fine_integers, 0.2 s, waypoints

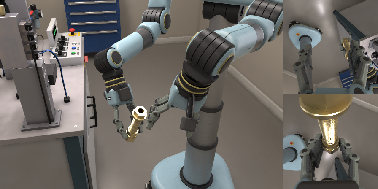R 553 -56 965, 21 50 -84, 94 -35 2, 36. L 593 90 1081, -7 -33 -94, 42 -86 27, 80. Camera 1023 301 1471, -70 -48 -53, -56 83 0
55333,-5624,96451,-22568,-15790,-6808,3576,59328,9010,108113,27552,5944,-1978,7990

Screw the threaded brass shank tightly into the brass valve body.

51774,-12862,96451,-24968,-12744,-8540,10,60109,16777,105113,27836,7445,-1192,7994
